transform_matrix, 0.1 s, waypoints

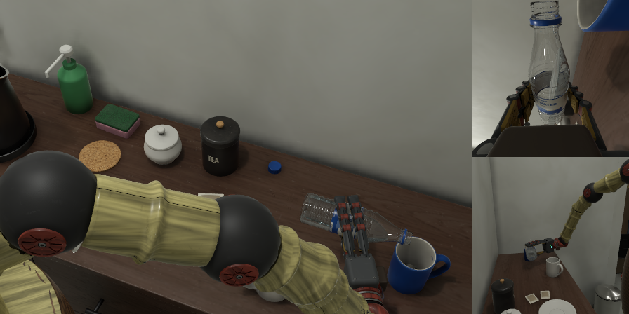R 735 57 128, 35 94 -2, 3 -3 -100, 60. Camera 240 -531 1118, 27 61 -74, 92 -40 1
matrix: 0.936 0.027 0.352 0.735 -0.351 -0.030 0.936 0.057 0.036 -0.999 -0.019 0.128; gripper: 0.060

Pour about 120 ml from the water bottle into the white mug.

matrix: 0.937 -0.008 0.350 0.736 -0.350 0.008 0.937 0.056 -0.010 -1.000 0.005 0.133; gripper: 0.053
